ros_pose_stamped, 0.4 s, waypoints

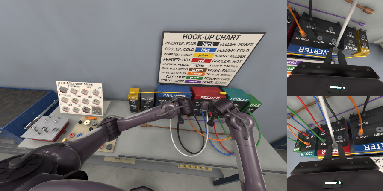R 663 -236 1135, 69 -10 -72, 9 99 -5, 18. L 612 11 1139, 64 32 -70, -44 90 1, 18. Base. Camera 137 25 1607, 71 24 -66, 32 -95 0
right_pose: {position: {x: 0.6631, y: -0.2361, z: 1.1353}, orientation: {x: 0.033, y: 0.925, z: -0.038, w: 0.376}}
right_gripper: {position: 0.0176}
left_pose: {position: {x: 0.6120, y: 0.0112, z: 1.1386}, orientation: {x: -0.209, y: 0.897, z: 0.092, w: 0.379}}
left_gripper: {position: 0.0176}
base: {forward: 0.0000, left: 0.0000, turn_left: 0.000}

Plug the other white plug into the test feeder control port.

right_pose: {position: {x: 0.6996, y: -0.2437, z: 1.0824}, orientation: {x: -0.059, y: 0.927, z: 0.009, w: 0.369}}
right_gripper: {position: 0.0000}
left_pose: {position: {x: 0.6524, y: -0.0385, z: 1.0850}, orientation: {x: -0.142, y: 0.918, z: 0.067, w: 0.365}}
left_gripper: {position: 0.0002}
